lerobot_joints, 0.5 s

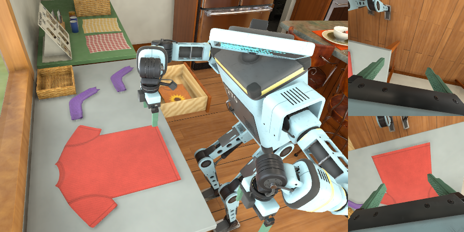R joints 122 6 -75 75 -88 106 -110, 523 6 1061, 1 0 -100, 0 100 0, 110. L joints 13 82 33 120 93 -111 27, 348 481 1006, 1 0 -100, 0 100 0, 110. Torso joints 406. Base. Camera 745 771 1741, -30 -70 -65, -94 35 5
{"right_j1.pos": 122.4, "right_j2.pos": 6.3, "right_j3.pos": -75.1, "right_j4.pos": 75.0, "right_j5.pos": -88.5, "right_j6.pos": 106.3, "right_j7.pos": -110.3, "right_grip.pos": 100, "left_j1.pos": 12.9, "left_j2.pos": 81.9, "left_j3.pos": 33.4, "left_j4.pos": 119.7, "left_j5.pos": 92.6, "left_j6.pos": -110.6, "left_j7.pos": 26.8, "left_grip.pos": 100, "t1.pos": 406.5, "forward.pos": 0.0, "left.pos": 0.0, "turn_left.pos": 0.0}

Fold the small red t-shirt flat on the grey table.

{"right_j1.pos": 122.5, "right_j2.pos": 6.4, "right_j3.pos": -75.1, "right_j4.pos": 75.2, "right_j5.pos": -88.4, "right_j6.pos": 106.4, "right_j7.pos": -110.2, "right_grip.pos": 100, "left_j1.pos": 12.9, "left_j2.pos": 81.7, "left_j3.pos": 33.6, "left_j4.pos": 119.8, "left_j5.pos": 92.6, "left_j6.pos": -110.9, "left_j7.pos": 26.8, "left_grip.pos": 100, "t1.pos": 406.4, "forward.pos": 129.3, "left.pos": 0.5, "turn_left.pos": -0.8}
